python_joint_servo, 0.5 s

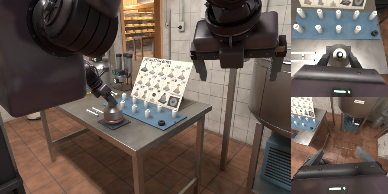R joints 153 2 79 143 84 28 -72, 272 -420 1154, 66 15 -73, 30 -95 8, 110. L joints 15 73 -40 127 -42 -43 -76, 447 254 883, 55 -6 -83, -10 -100 0, 60. Torso joints 756. Base. Camera -118 -564 1250, 66 67 -34, 70 -71 -4
right.servo_j([2.679, 0.028, 1.374, 2.490, 1.462, 0.489, -1.264])
right.gripper.move(0.110)
left.servo_j([0.259, 1.279, -0.706, 2.211, -0.731, -0.748, -1.324])
left.gripper.move(0.060)
torso.move(0.756)
base.move(0.000, 0.000, 0.000)

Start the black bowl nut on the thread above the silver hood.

right.servo_j([2.679, 0.027, 1.377, 2.489, 1.462, 0.488, -1.261])
left.servo_j([0.547, 1.104, -0.727, 2.182, -1.288, -0.743, -0.831])
